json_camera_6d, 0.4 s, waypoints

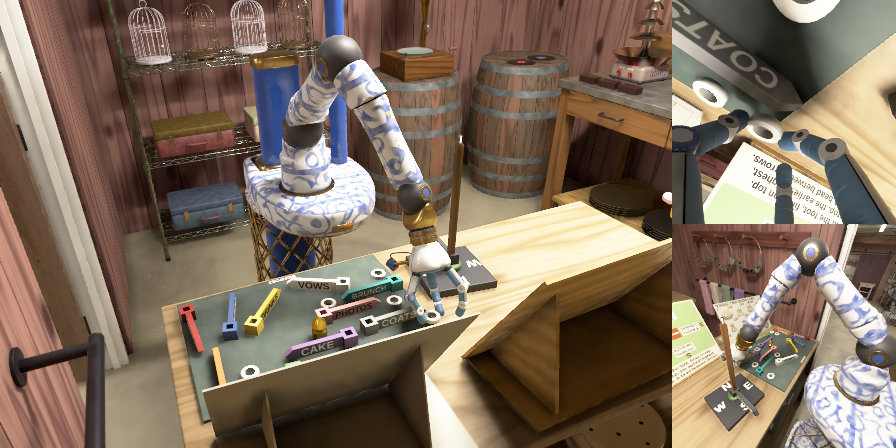R 221 186 1091, 22 98 0, 88 -20 42, 43, tips 0 -46 146, 1 1 143, -36 21 147. Base. Camera 731, -4 -88 -48
{"arm": {"position": [0.221, 0.186, 1.091], "rotation": [-0.414, 0.093, 0.905, 0.884, -0.195, 0.425], "gripper": 0.043, "thumb": [0.000, -0.046, 0.146], "index": [0.001, 0.001, 0.143], "middle": [-0.036, 0.021, 0.147]}, "base": [0.000, 0.000, 0.000]}

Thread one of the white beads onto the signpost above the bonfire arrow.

{"arm": {"position": [0.219, 0.109, 1.056], "rotation": [-0.384, 0.087, 0.919, 0.902, -0.178, 0.393], "gripper": 0.042, "thumb": [0.000, -0.042, 0.146], "index": [0.000, -0.004, 0.142], "middle": [-0.036, 0.021, 0.147]}, "base": [0.000, 0.000, 0.000]}
